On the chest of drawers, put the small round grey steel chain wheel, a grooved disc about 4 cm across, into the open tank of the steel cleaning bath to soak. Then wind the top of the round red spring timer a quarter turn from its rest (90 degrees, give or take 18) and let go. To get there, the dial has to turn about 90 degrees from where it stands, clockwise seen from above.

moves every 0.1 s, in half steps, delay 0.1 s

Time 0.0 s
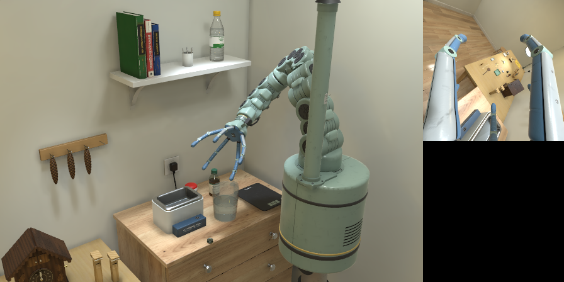C522 R505670621451539422419513557182t500400692i595469692m559581692r441581692l405469692e578601680

hold
Ri504499499l496499499
Ri515495493l485495493
Ri527491486l473491486
Ri530490483l470490483
Ri526492483l474492483
Ri517495487l483495487
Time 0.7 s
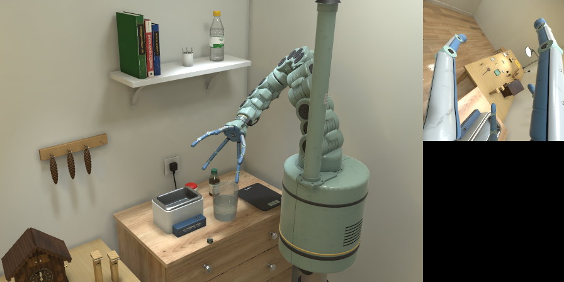C522 R505670621451539422419513557182t500400691i621461679m559581692r441581692l379461679e578601680

hold
hold
R500502500
R500508500505500496500t500506500m497495500r503495500
R500516500511500493500t500512500m493491500r507491500
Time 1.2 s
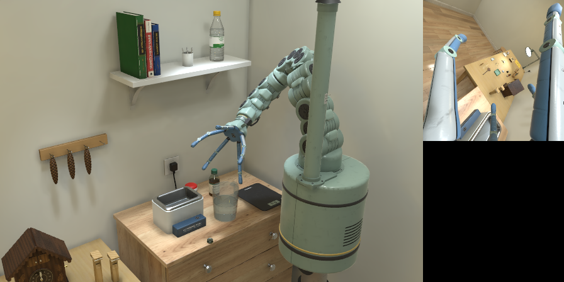C522 R505671621452540422419513557182t500400692i638455666m559581692r441581692l362455666e578601680

R499526497518502490500t500511500m493491500r507491500
R499536497525502487500t500509500m494491500r506491500
R501542498530504486500t500506500m494491500r506491500
R499546497532504483500t500505500m494491500r506491500
R501548498532504483500t500506500m494491500r506491500
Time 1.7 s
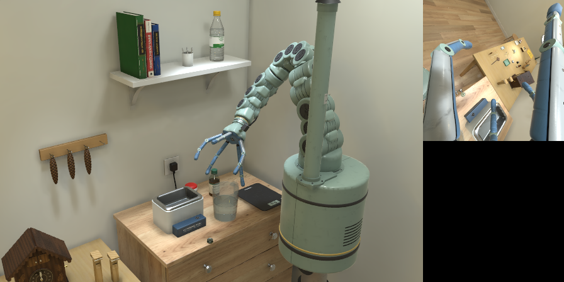C522 R505681621456560433421510561151t500416692i638455666m547565692r453565692l362455666e573594676

R500548496532504483500t500507500m494491500r506491500
R500546496532504483500t500508500m494491500r506491500
R499548497535504482500t500508500m493491500r507491500
R498550496532504483500t500508500m493491500r507491500
R499550494532504483500t500508500m493491500r507491500
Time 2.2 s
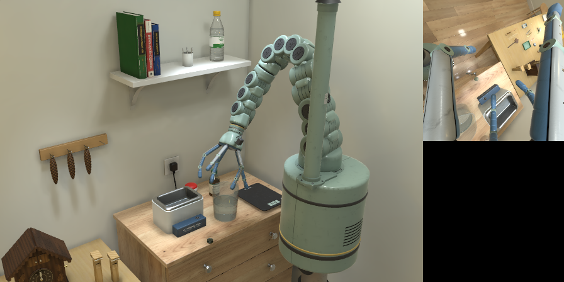C522 R505696622466583456425504566120t500428692i638455666m537551692r463551692l362455666e560586664

R498550496534504484500t500509500m493491500r507491500
R499550494534504484500t500509500m493490500r507490500
R499552494534504484500t500510500m493490500r507490500
R499556494534504484500t500509500m493490500r507490500
R500564496533504485500t500510500m493490500r507490500
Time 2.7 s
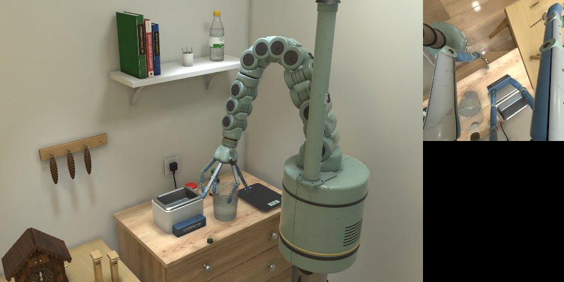C522 R506710623479596483427496568085t500443692i638455666m526536692r474536692l362455666e539584644

R499570497529504488500t500512500m497495500r503496500
R500572500523504491500t500512500m497496500r503496500
R502574501517502492500t500512500
R502570504510502495500t500504499m497496499r503496499
R500564507506502499500t500515496i497501503m492488496r509488496l503501503
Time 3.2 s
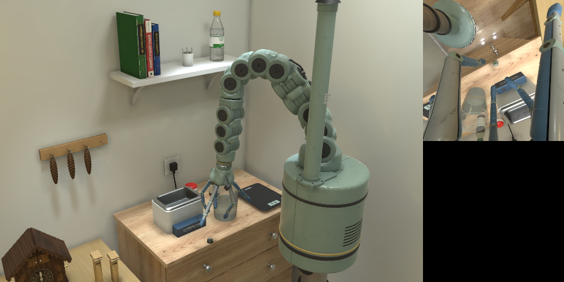C522 R506728624489599503428490569061t500460692i638455666m521528692r479528692l362455666e519597623

R500554507t500504500i500500499m500501500r500501500l500500499
R502548504t500509499i499500501m497496499r503496499l501500501
R500538504502500501500t500496502i503499497m505507502r495507502l497499497
R502534504t500497501
R503526502500502500500i503499497l497499497
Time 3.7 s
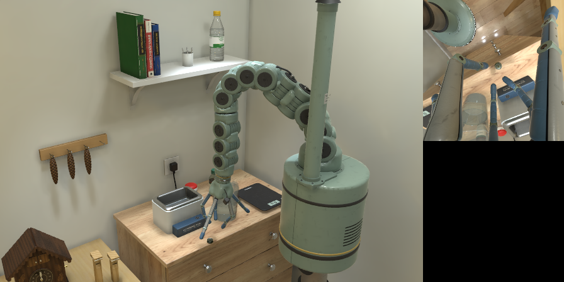C522 R506743626490599506429489569050t500469691i636456668m518525691r482525691l364456668e513611625

R502518501i503499497l497499497
R500510500
R500504500
hold
hold
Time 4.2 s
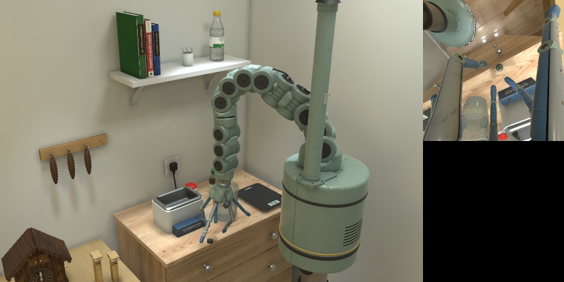C522 R506746626490599505429489570056t500466692i637456667m520528691r480528691l363456667e512616627

R488514504498500496500t500505500i501500498m497496500r503496500l498499498
R476532508498500492500
R465548511495500490500t500505500m497496500r503496500
R463554510495498490500t500504499m498497499r502497499l500500499
R475548506494498494500t500512496i503499498m494492497r506491497l504501503
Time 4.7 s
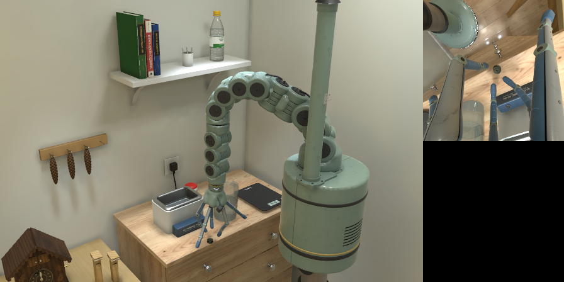C522 R501754628497600503429495570046t500471691i632457671m517524691r483524691l361455665e506621625

R487534501t500503500i506498494m499498500r501498500l500500499
R499520502t500506499i503499497m497495499r503495499l498499498
R499506502t500493502i504499496m503504502r497504502l490497490
Rm502503501
Rl495498495
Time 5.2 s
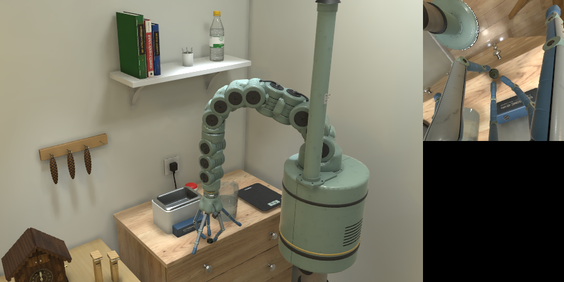C522 R499760628499600501428498569037t500476690i637456667m515520691r486520691l367457671e503629625

Rl495498495
R499504502500502500500
R499510502l495498495
R499512502l495498495
R499512502
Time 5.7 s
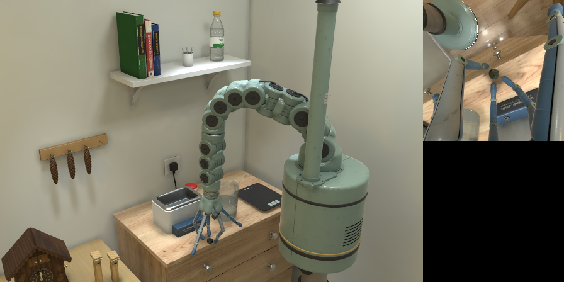C522 R499762628499600501429498570043t500472691i638455666m516522691r484522692l366456670e502630626

R500510500
R500512500l495498495
R500512500
R500500500
Rl497499497
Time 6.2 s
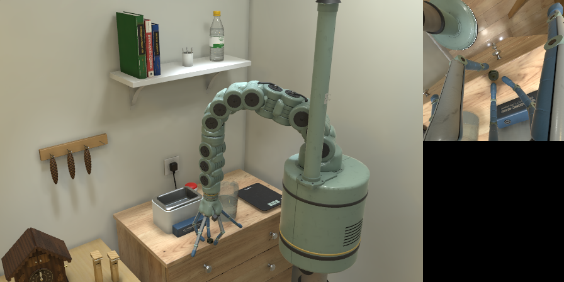C522 R499764629498600501429498570042t500472691i638455666m516522691r484522691l363456667e502633626

hold
hold
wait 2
Rt500501500m499499500r501499500l499500498
Rt500506500m496494500r504494500
Rt500511500m493491500r507490500
